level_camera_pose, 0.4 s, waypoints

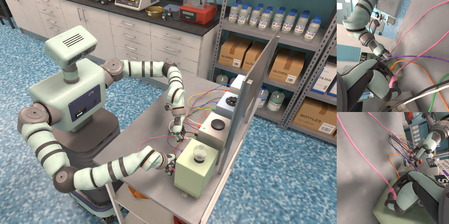R 39 819 506, 36 91 -21, 51 0 86, 3, tips 15 28 91, 15 49 91, 6 38 53. L 82 777 647, 44 89 -14, 31 0 95, 4, tips 15 -27 91, 15 -48 91, 5 -38 53. Base. Camera 864, 1 68 73, 100 -1 0
R510705377536591479551500586003t500500500i500500500m500500500 L520694412544589486531500595004t500500500i500500500m500500500 B500500500

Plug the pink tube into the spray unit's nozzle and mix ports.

R510705376537591480548500588000t502518490i504484488 L521694412544589486531500595000t500495499i501505497
